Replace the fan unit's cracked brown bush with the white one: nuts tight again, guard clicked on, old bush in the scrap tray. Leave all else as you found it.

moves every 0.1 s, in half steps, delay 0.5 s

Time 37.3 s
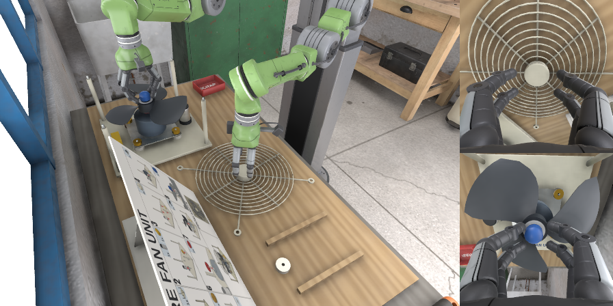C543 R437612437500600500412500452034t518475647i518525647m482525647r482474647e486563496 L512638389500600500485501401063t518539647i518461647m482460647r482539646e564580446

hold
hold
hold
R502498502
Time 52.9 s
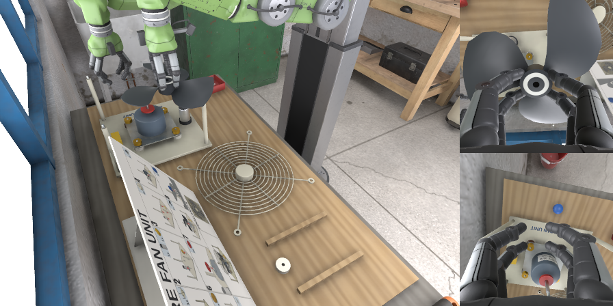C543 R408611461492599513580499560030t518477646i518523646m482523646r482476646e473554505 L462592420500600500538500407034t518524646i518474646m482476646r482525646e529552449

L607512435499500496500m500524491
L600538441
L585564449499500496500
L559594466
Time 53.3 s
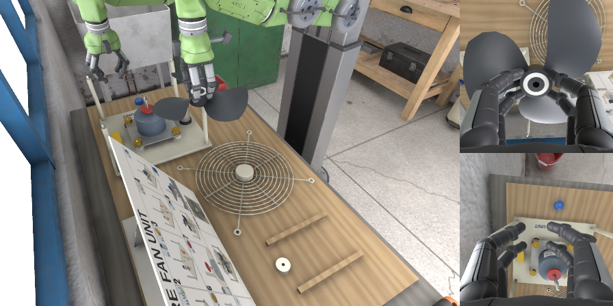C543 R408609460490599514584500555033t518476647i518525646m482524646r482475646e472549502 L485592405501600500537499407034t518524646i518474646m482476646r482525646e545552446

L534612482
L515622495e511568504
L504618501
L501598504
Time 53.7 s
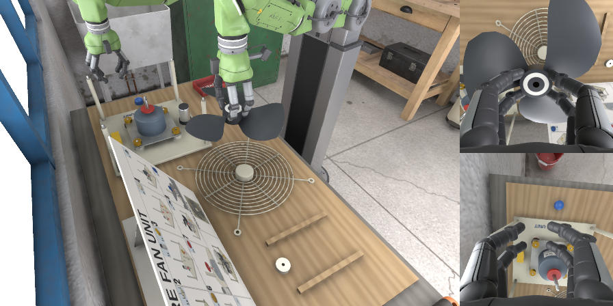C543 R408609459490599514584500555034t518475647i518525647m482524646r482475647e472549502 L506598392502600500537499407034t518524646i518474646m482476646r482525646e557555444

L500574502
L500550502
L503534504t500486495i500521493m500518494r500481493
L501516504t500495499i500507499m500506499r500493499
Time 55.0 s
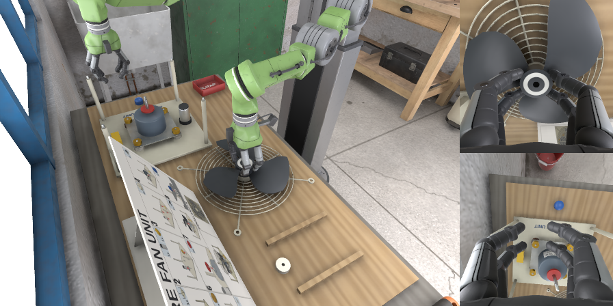C543 R408609460490599514583500555034t518475647i518525647m482524646r482475647e472550502 L512638388504600500537498407039t519527646i518472646m482474646r482527646e563578445

L496462525500510500500t500475491i500538485m500537485r500463485
L493472544500518498500t500500502i500499502m500498502r500501502
L489476567497530496500t500509504
L482474584499540496500i500480508m500482507r500518507
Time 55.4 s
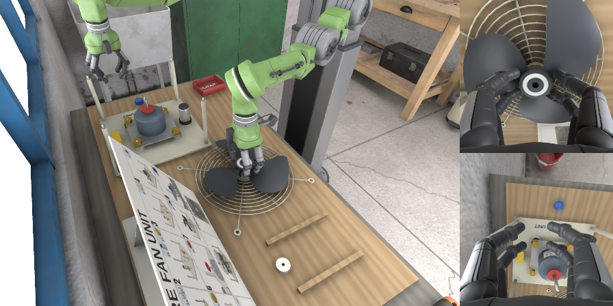C543 R408609460490599514583500555034t518475647i518525647m482524646r482475647e472550502 L512638388504600500537498407052t519534646i518466646m482466646r482533646e563578445

L471472590499546496500
L457470584499548494500
L439470569501548494500
L422470554503546493500
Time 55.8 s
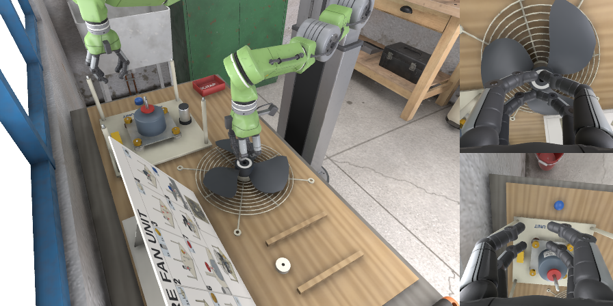C543 R408609460490599514583500555034t518475647i518525647m482524646r482475647e472550502 L511631393504600499530498405001t519512641i518495639m482493640r482507640e564576448

L411470539501546494500
L409470536501546494500
L409470536501546496500
L409470536501546496500
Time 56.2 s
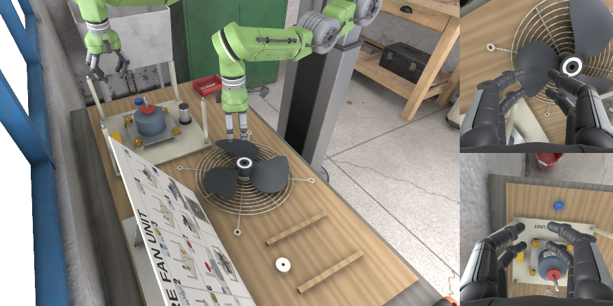C543 R408609460490599514584500555034t518475647i518525647m482524646r482475647e472550502 L506627408506600496504496400033t519525646i518476647m482476647r482524647e564574456

L409470536501546496500
L411470537503544493500
Re498492498 L416470544503544493500e418460508
Re498490498 L426470553503544495500e428472516
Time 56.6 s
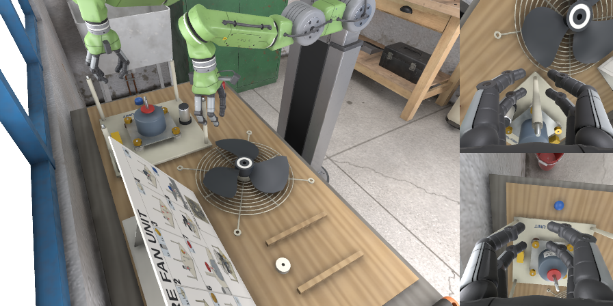C543 R407609460490599514583500555034t518475647i518525647m482524646r482475647e472550502 L487620419511599494466498406034t519525646i518475647m482475647r482525647e551567455

L444476554501538496500e448476519
L465480544502528498500e465476518
L484488527502514500500e483486509
Le494496501
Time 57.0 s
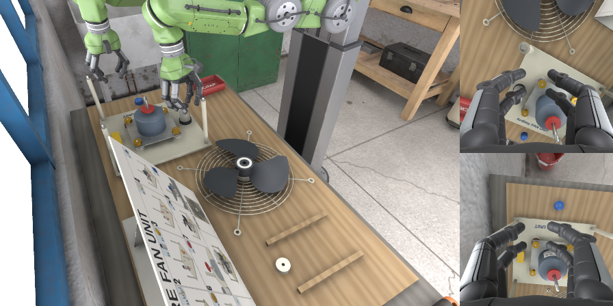C543 R407609460490599514583501555034t518475647i518525647m482524646r482475647e473550502 L468614427513599491437502423034t519525646i518475647m482475647r482525647e533557455

hold
L506500497500500500500
L504500499
hold
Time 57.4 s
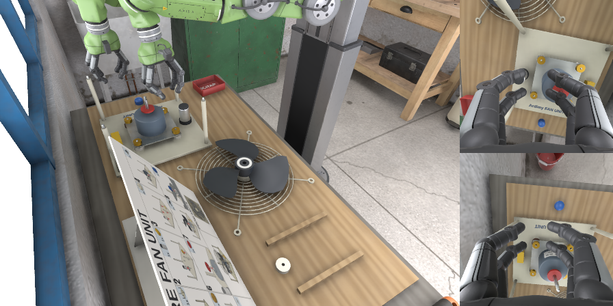C543 R407609460490599514583500555034t518475647i518525647m482524646r482475647e473550502 L455609437515598489418506442034t519525646i518475647m482475647r482525647e522551459

hold
hold
hold
L502498500
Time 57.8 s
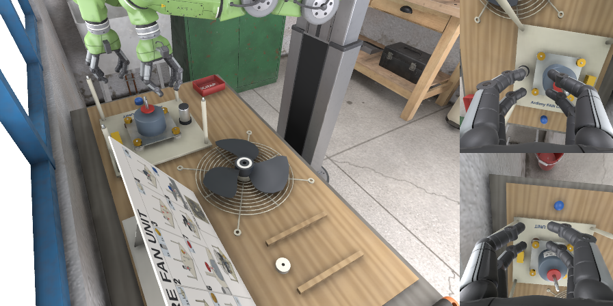C543 R407609460490599514583500555034t518475647i518525647m482524646r482475647e473550502 L454609438515598489417506444034t519525646i518475647m482475647r482525647e521550460

R505498503
hold
hold
hold
B500505500
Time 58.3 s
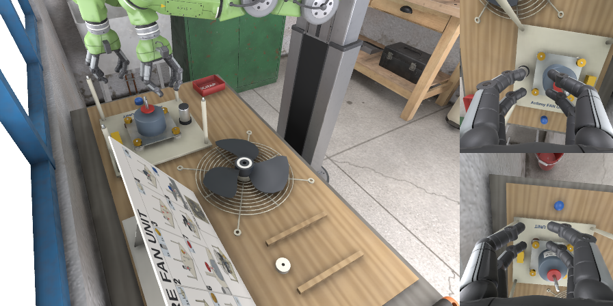C543 R407609460490599514584500555034t518475647i518525647m482524646r482475647e473550502 L454609439515598489417506444034t519525646i518475647m482475647r482525647e521550460

B502516501
R508496501 B503529501
B504536501
B504533501
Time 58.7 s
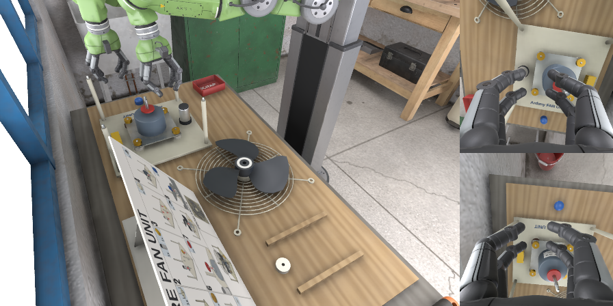C543 R407609460490599514583500555034t518475647i518525647m482524646r482475647e473550502 L454609438515598489417507444034t519525646i518475647m482475647r482525647e521550460

B503519501
hold
hold
hold
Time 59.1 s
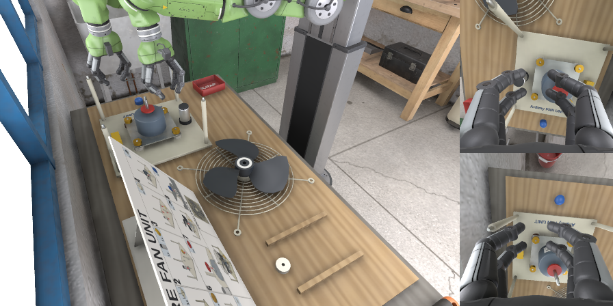C543 R411609454491599513583500555034t518475647i518525647m482524646r482475647e476550496 L457609433515598489417506444034t519525646i518475647m482475647r482525647e524550454

hold
hold
hold
hold
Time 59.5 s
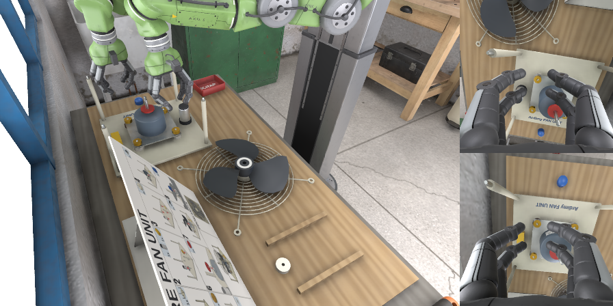C543 R417608443489598515583500556034t518475647i518525647m482524646r482475647e480550488 L463609421514598490418507444034t519525646i518475647m482475647r482525647e528550446

hold
hold
hold
R503500506 L501500504
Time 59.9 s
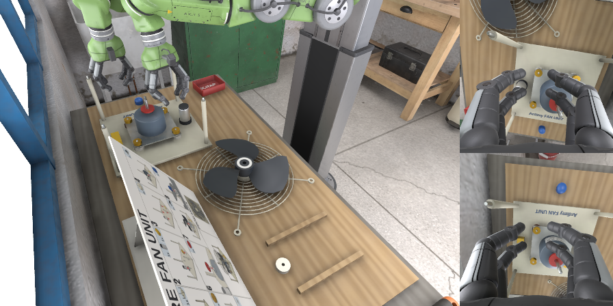C543 R414609448490599514583500555034t518475647i518525647m482524646r482475647e480550489 L460609426515598489417506444034t519525646i518475647m482475647r482525647e528550447

R504508501e498506498 L504510499e495510497
R506522499e498522498 L506524497e495526497
R506540499e498536498 L506540497e496540499
R504550501e498542498 L504550499e496548499
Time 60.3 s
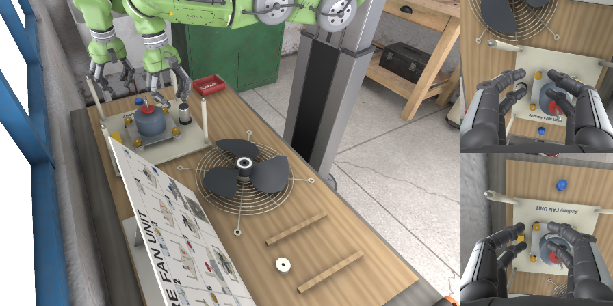C543 R415609446490599514583500555034t518475647i518525647m482524646r482475647e480550488 L461609425515598489417506444034t519525646i518475647m482475647r482525647e528550446

R505554503e498544498 L502554502e496552499
R503550504e498544498 L502550502e496550499
R505544503e498542498 L502544502e496544499
R505538503e498538498 L504540501e496540499
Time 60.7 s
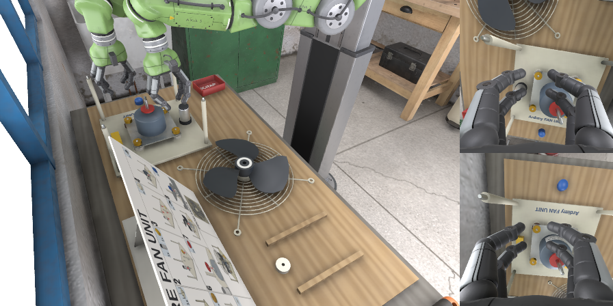C543 R415612446490599514583500555034t518475647i518525647m482524646r482475647e480553489 L461613425515598489417507444034t519525646i518475647m482475647r482525647e528553447

R504536501e498536498 L504538499e496538499
R504536501e498536498 L504536499e496540499
R504528501e498532498 L504528499e496534499
R505512503e498518498 L502514502e496520499
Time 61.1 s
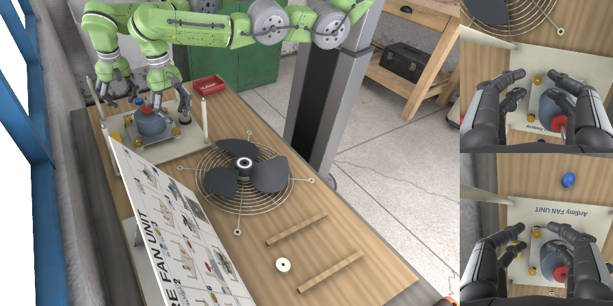C543 R415624446490599514583500555034t518475647i518525647m482524646r482475647e480563488 L461624425515598489417507444034t519525646i518475647m482475647r482525647e528563446

hold
hold
hold
hold
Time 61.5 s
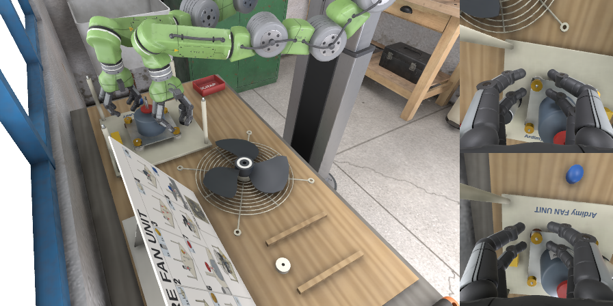C543 R415632446490599514583500555034t518475647i518525647m482524646r482475647e480572488 L461632425515598489417506444034t519525646i518475647m482475647r482525647e528572446

hold
R504498501e495498497 L504498499e495500497
Re495504497 Le495504497
Re495510497 Le495508497
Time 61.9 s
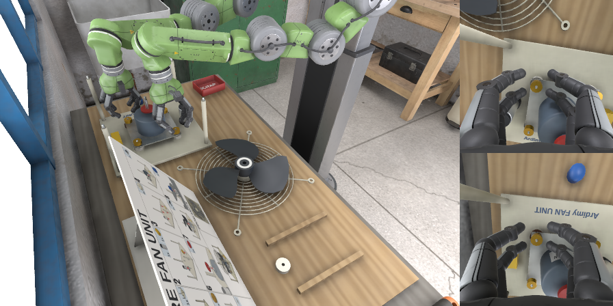C543 R415633446490599514583501555034t518475647i518525647m482524646r482475647e480575489 L461633425515598489417506444034t519525646i518475647m482475647r482525647e528574447

Re495510497 Le493508497
Re495506497 Le493506497
R502498502e495502497 Le493504497
Re495502497 Le495502497
Re495502497 Le495502497
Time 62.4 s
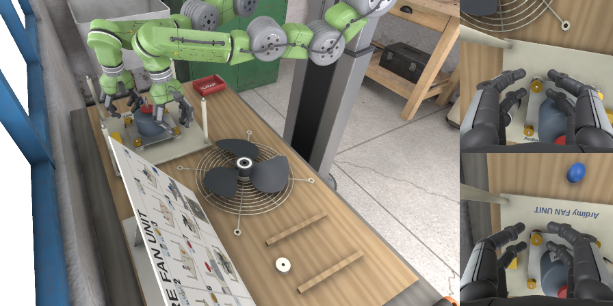C543 R415633446490599514583500555034t518475647i518525647m482524646r482475647e480575488 L461633425515598489417507444034t519525646i518475647m482475647r482525647e528575446

hold
hold
hold
R507512503t500502500i500498500m500499500r500502500 L504522501t500498500i500502500m500502500r500498500
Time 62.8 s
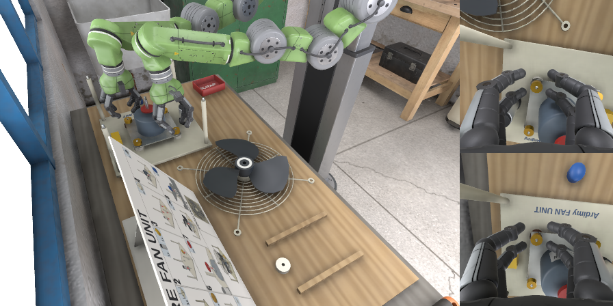C543 R415633446490599514583501555034t518475647i518525647m482524646r482475647e480578488 L461633425515598489417506444034t519525646i518475647m482475647r482525647e528577446

R507526503t500504499i500494499m500495499r500506499e500504500 L504540501t500497499i500505499m500505499r500495499e498540498
R506528501t500502500i500498500m500498500r500502500 L504534501t500490498i500514496m500514496r500485496
R504520501t500504499i500493498m500494499r500506498 L502512500t500496500i500504500m500504500r500496500
R504512501t500510497i500485495m500486495r500514495 L504502499t500497501i500503501m500499501r500502501
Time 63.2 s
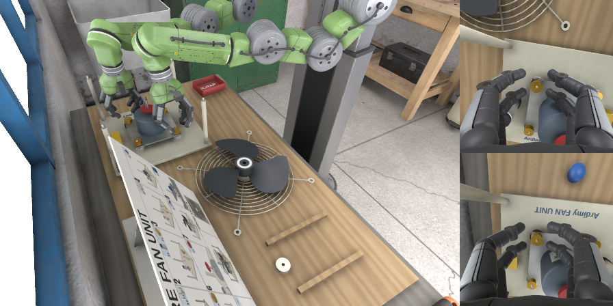C543 R415633446490599514583500555034t518475647i518525647m482524646r482475647e479579488 L461633425515598489417506444034t519525646i518475647m482475647r482525647e528577446

Rt500504501i500496501m500497501r500504501 Lt500498501i500501502m500498501
Rt500502502i500499502m500503502r500497502 Lt500496501
R505500503t500501502i500502503 L502500502500492500500t500496499i500506498m500507498r500492498
Rt500504499i500495498m500493498r500507498 L507500505500450500500t500489495i500517493m500519493r500480493
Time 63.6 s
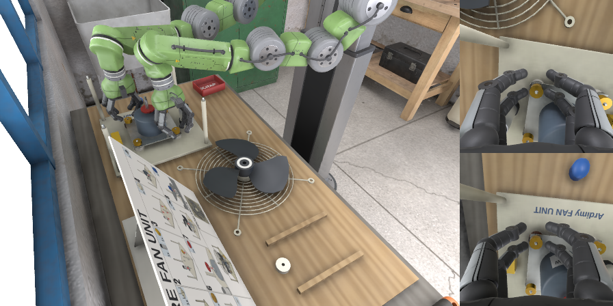C543 R415637446490599514583500555028t518478646i518522646m482522646r482478646e480580488 L461639425515598489417507444025t519521646i518480646m482480646r482520646e528582447

R502498502500492500500t500511495i500483493m500481493r500520493 L512498508500406500500t500499500i500500501m500500501r500499500
R499498496500450500500t500519491i500473486m500470486r500531486 L512496512500384500500t500495499i500506498m500509497r500491497
R497498492500406500500t500516492i500477488m500471486r500530486 L511496514500380500500t500495499i500506498m500514495r500486495
R498496490500382500500t500508496i500488494m500476489r500525489e513534518 L509498515500378500500t500497498i500504497m500511496r500490496e503514483
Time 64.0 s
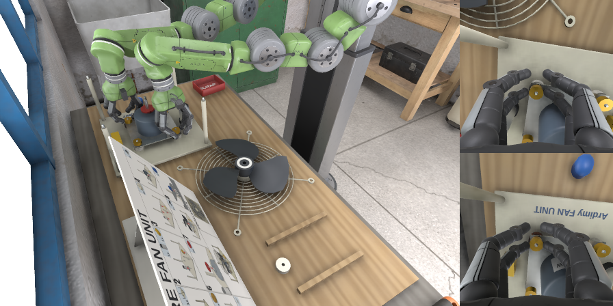C543 R415639446490599514583501555016t518483646i518515646m482519646r482480647e480580488 L461639425515598489417506444016t519516646i518484647m482479646r482521647e528583446

R500496488500378500500t500504498i500494497m500481492r500520492e509532517 L504498513500386500500t500508501i500491502m500502499r500498499e510510486
R502496488498378500500t500499500i500501500m500487495r500515495 L504498510500426500500t500514502i500484503m500496500r500504500
R506498487498386500500t500491502i500512503m500497499r500504498 L505498503500478500500i500484504m500496501r500505501
R507498493500426500500t500485503i500519505m500505501r500497500 L505498495500544500500i500490502m500496501r500505501
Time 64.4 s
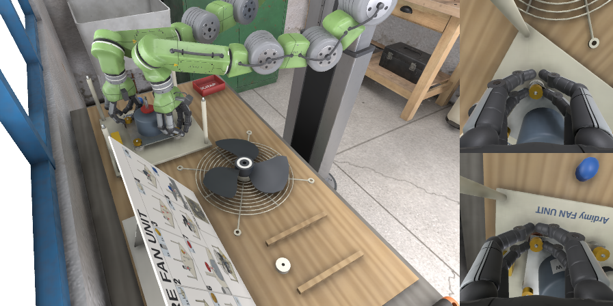C543 R415639446490599513580500560000t518491644i518506643m482517646r482482646e480582489 L462639426518598497450507414003t519511645i518492644m482481646r482518646e527584444

R504498499500480500500i500518504m500505501r500496500 L504498489500594500500t500503501r500503501
R501498506500544500500i500511502m500505500r500496500 L500496486500618500500m500499500r500501500
R500498512500594500500m500503500 L498498486500622500500t500498501i500503500m500504500r500497500
R505498515500618500500m500501500r500499500 L494498487500622500500t500495500i500505500m500506500r500495500
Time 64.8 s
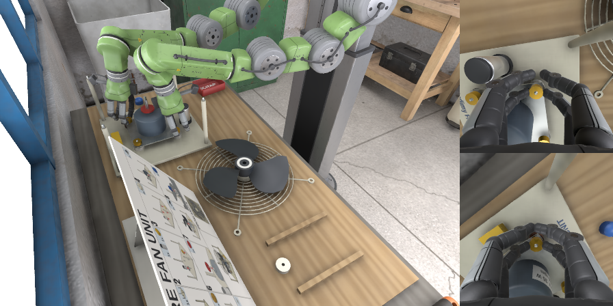C543 R413639443483599499498500600000t518491643i518504642m482517646r482482646e483589493 L463639430515598511532506406011t519515645i518488645m482481646r482519646e528587442

R509496515500622500500t500502500i500498500m500497500r500503500 L494498491500614500500t500495500i500505500r500495500
R511496514500622500500t500505500i500496500m500495500r500504500 L497498494500574500500t500494500i500505500m500503500r500495500
R512496512500614502500i500496500m500495500r500505500 L502500498500520502500t500498499i500503499m500505498r500497499
R510498509502574502500t500505500i500496500m500495500r500501500 L509500505500454502500t500493497i500511496m500514495r500487496
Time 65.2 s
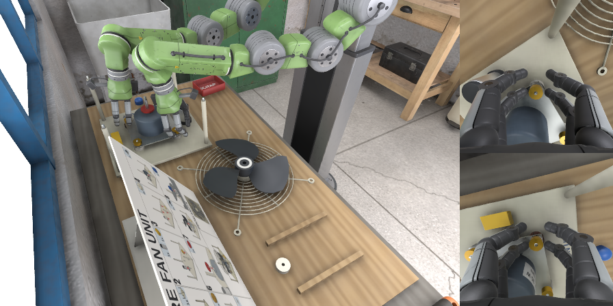C543 R414639442484599495472501596027t518478646i518521646m482521647r482479646e483589493 L463639428518598505491506401028t519522646i518478647m482477647r482523647e527582444

R507498503502520500500t500505500i500496500m500498500r500500499 L513498508500406500500t500488494i500519491m500524490r500478491
R500498498500456500500i500496500m500500499r500500499 L512498512500382500500t500484492i500524488m500530486r500471486
R495498495498406500500t500501499i500497499m500495498r500505499 L509498515500378500500
R496498490500382500500t500506497i500489496m500486495r500514496 L507498515500378500500t500496498i500507496m500522490r500480491
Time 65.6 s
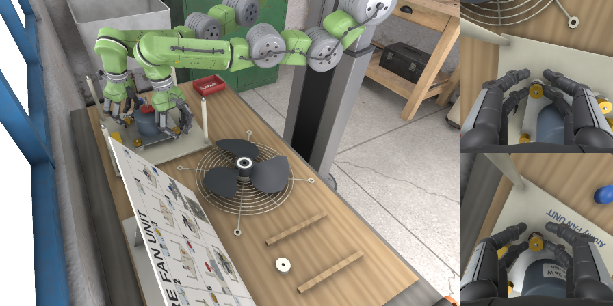C543 R414639445487599509561501579027t518479646i518522646m482521647r482479646e481585490 L461639425516598490418507442018t519517647i518483647m482480648r482520647e528579446

R498498488500378500500t500509496i500486494m500481493r500518494 L505498515500386500500t500507502i500492503m500507497r500494498
R500498488500378500500t500504498i500492497m500488496r500513496 L502498510500426500500t500515504i500481506m500497500r500504501
R502498488500386500500t500493502i500507502m500498499r500503499 L503498504502476500500t500514504i500481506m500495500r500505501
R505498491500426500500t500487503i500516504m500505500r500497500 L504498497502526500500t500509502i500486503r500505500
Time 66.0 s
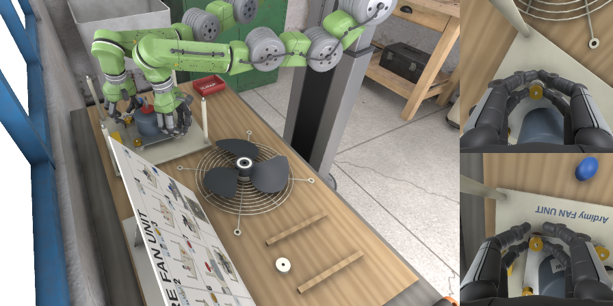C543 R415639446488599513575500566016t518485646i518517646m482519647r482479646e480583489 L463639427518598499460506409000t519508643i518496641m482482647r482517646e527582444

R506498497498476500500t500491503i500512504m500503501r500499501e496500501 L505498493500560500500i500494501e490468502
R508496501497530492500t500495501i500508502m500503500r500498500 L503496491500574500500i500498500m500499500r500501500
R510494498494560489500 L501498492500578502500t500498500i500502500m500502500r500498500
R491494495494548501500 L491498497506576509500t500495499i500508498m500508498r500493498
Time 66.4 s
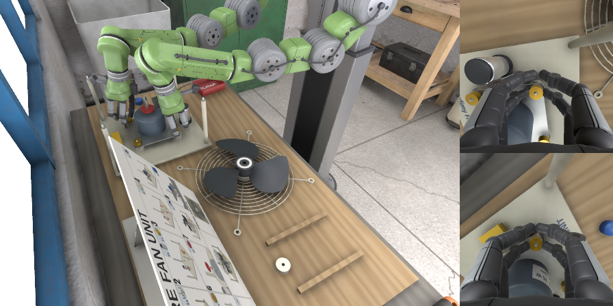C543 R413639443483599500499500600000t518492643i518506642m482517646r482482646e483588493 L463639430514598511532506406007t519514644i518490644m482481647r482519646e529588442

R471494497496520515500m500498500 L485494505513570514500t500498500i500502500m500502500r500498500
R474494513507504515500m500496499 L488494512514544510500t500495499i500508498m500508498r500491498
R492496528517502505500m500494499 L502494510510518500500t500501501i500498501m500498501r500501501
R528500524514502487500m500498499 L528494495500502488500
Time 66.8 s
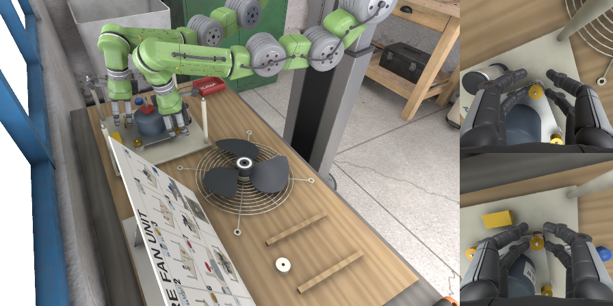C543 R414639441486599495475502597023t518480647i518519646m482521647r482480647e482588494 L463639428518598507500507400030t519523646i518477647m482477647r482523647e527584443

R552500508504500477500m500499500 L547494480490500479500
R547502490492500479500r500504499 L536500472482500487500
R521498478485498492500r500506499 L506502473482502503500i500499500r500496499
R481494481486498513500 L473504494493500517500m500499500
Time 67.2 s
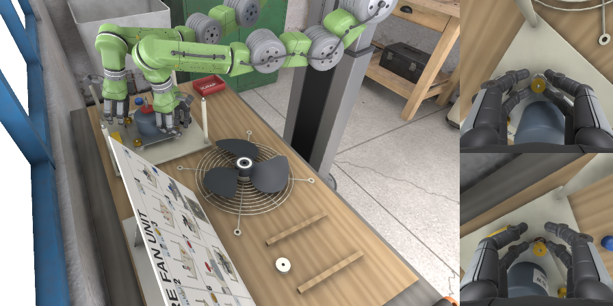C543 R410638442480598497497502600025t518479646i518521646m482523647r482479646e482587493 L460639429513599506455511412021t519519646i518482646m482482646r482519646e527582443

R454496493494500525500r500501500 L456504517508500523500
R460498513508502521500 L471500531516498513500
R486502525517502505500 L500494526518498497500m500505499
R526502522514500487500 L534494507507500483500m500502500
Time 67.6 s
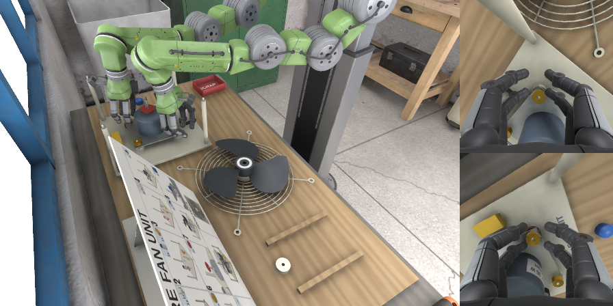C543 R416639443491600501497499600025t518479646i518521646m482520646r482477647e482585492 L466638425523597501454511412024t519520647i518480647m482480647r482522647e528579443

R554498509504500477500 L552492483492500477500
R549500492493500481500 L536496472484500487500
R521496478485498492500r500506499 L508502474482502503500
R481494481486498511500r500502500 L473504494493502517500
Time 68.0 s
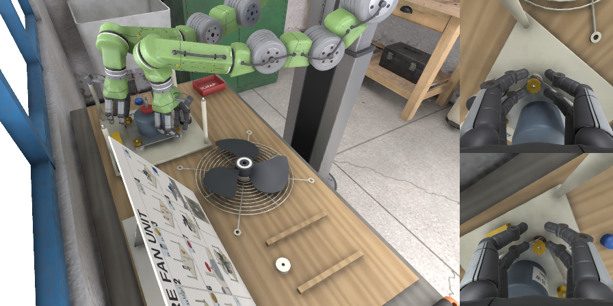C543 R410638442480598497497502600025t518479646i518521646m482522647r482480646e482587493 L459639427511599503453508412024t519520647i518480647m482478647r482521647e527583443

R454496492494500523500t500498500i500502500m500502500r500499500 L457506519508500523500
R475502506503502518500 L471498531516498513500m500502499
R508506511509502503500i500501500 L500494526518498497500
R520504511 L533492505505500483500
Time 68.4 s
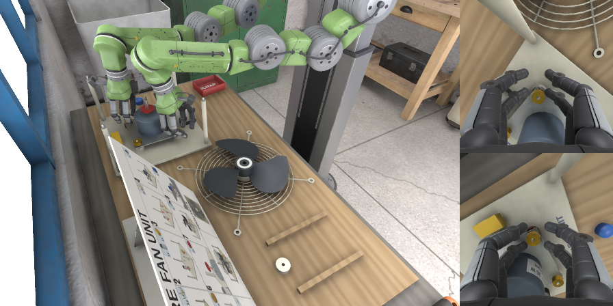C543 R416639443491600501497499600025t518479646i518521646m482521646r482478647e482586492 L466638425523597501455512412024t519520647i518480647m482480647r482522647e527579443

L550492484492500479500t500502500i500498500m500499500r500502500
L526500486486500490500m500498500
L493506497487502504500r500497499
L484504503491502508500
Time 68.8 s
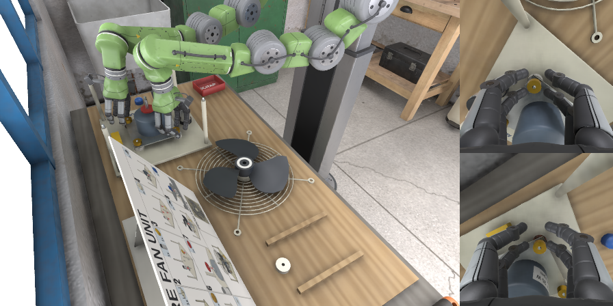C543 R411638441482598496497504600028t518478646i518522646m482524647r482479647e482587493 L459639428512599503453508412024t519520647i518480647m482478647r482521647e527583443

L492502501497500505500r500499500
hold
hold
R504498501
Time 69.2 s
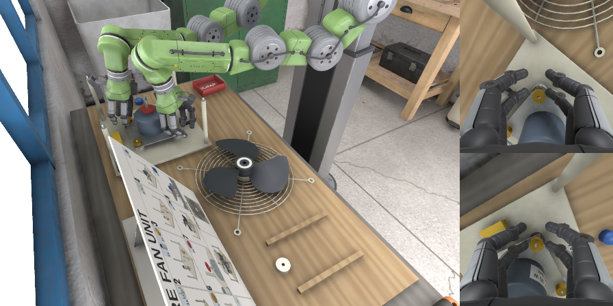C543 R413639443483599499497501600029t518477646i518522646m482523647r482478647e483588493 L465638426522597503455513412026t519521647i518479647m482479647r482524647e527580443

hold
hold
R502498500
hold
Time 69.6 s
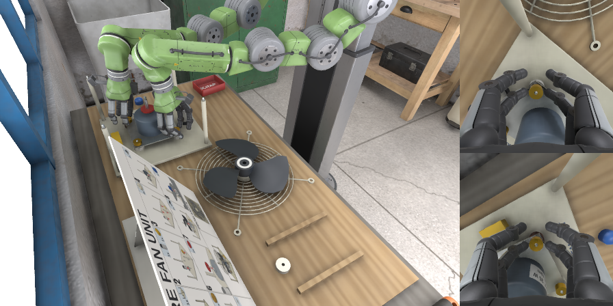C543 R413639443483599499497501600029t518477646i518522646m482523647r482478647e483588493 L462639426518598497454506412028t519522647i518478647m482478647r482522647e527582445

hold
hold
R511496494497498492500t500501500i500498500m500498500r500502500 L495496507509500507500t500499500i500501500m500502500r500499500
R512496488494498489500t500506498i500491497m500491497r500509497 L488494512516498511500
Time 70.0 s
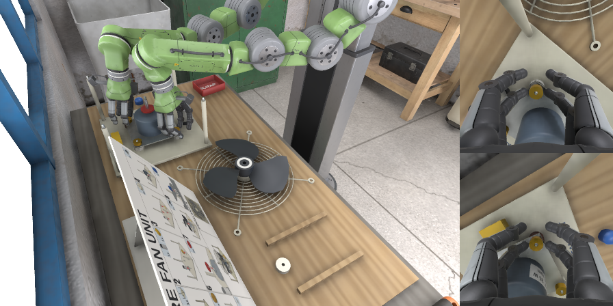C543 R413639443483599499497501600029t518477646i518522646m482523647r482478647e483588493 L462639427518598497454506412028t519522647i518478647m482478647r482522647e527582445

R490494489494498501500t500502499i500497499m500497499r500503499 L490494514515498508500
R471494495496500515500t500505499i500492498m500489497r500508498 L502494512510498500500t500499500i500501500r500499500
R473492511507500515500t500508498i500488496m500481494r500512496 L528494495500500488500
R494496523515502506500t500509497i500487495m500480493r500513495 L547496478490502479500
R528498522514502489500t500495502i500508503m500503502r500492503 L535500468484502487500
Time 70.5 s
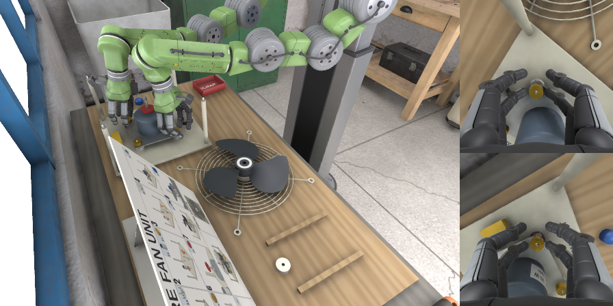C543 R414639442485599498497502600028t518478646i518522646m482523646r482478647e482588493 L462639427517599500454508412028t519522647i518478647m482478647r482522647e527582444

R557502511506502477500r500489504 L506504473482502501500r500495499
R556508493492500477500t500492503m500512504r500491502 L473502496493502517500
R523508480485498492500 L459502521506500523500r500499500
R476496480486498513500i500502500m500502500r500499500 L473498531516498513500
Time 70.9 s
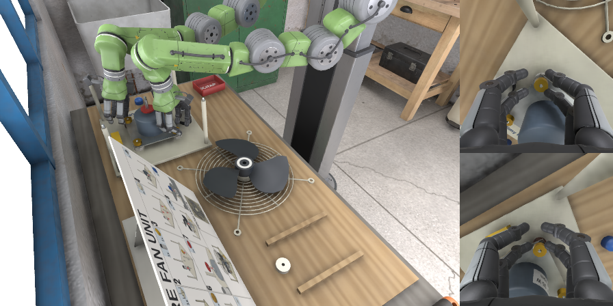C543 R410638442481598497496502600013t518484645i518513644m482517645r482487644e481586492 L462638429517598506454513412026t519521647i518479647m482479647r482524647e527581443

R450498492496500523500r500502500 L500494526518498497500m500505499
R458496513508500521500 L533494505505500483500
R488496524515500508500m500494499r500502500 L548494482492500477500
R530498523514502489500 L535500470484500487500
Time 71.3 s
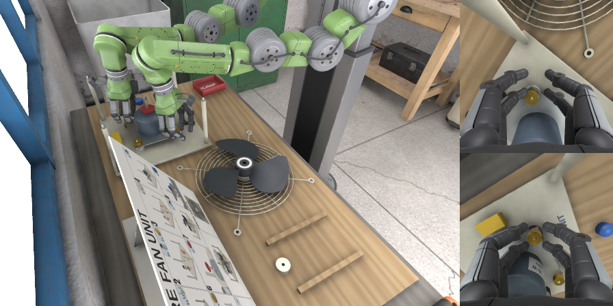C543 R417639443492600501497499600023t518480647i518519647m482519647r482478647e482585492 L463639424518598498454506412025t519521647i518479647m482476647r482521647e528582443

R557498511504502477500m500499500 L508502472482502503500
R547500490493500481500r500502499 L475502496493502517500
R516498477485498492500r500504499 L457504519508500523500
R476496480486498511500 L471498531516498513500m500503499
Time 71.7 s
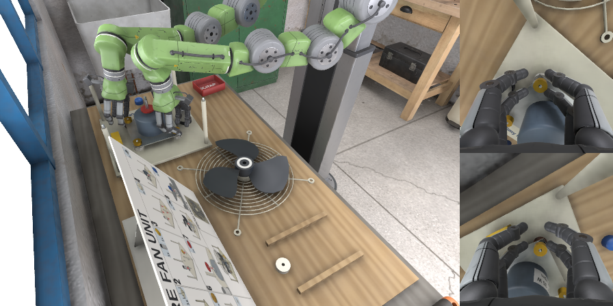C543 R410638441482598496497504600025t518479647i518521647m482525647r482477647e481586492 L461638429515599507454513412025t519521647i518479647m482479647r482521647e527581443

R450498494494500523500r500501500 L500494526518498499500m500505499
R458496513508502521500 L534492507508500485500
R488496524515502508500m500494499 L550494482492502477500
R528498522514500489500m500498499 L535500470484502487500m500499500
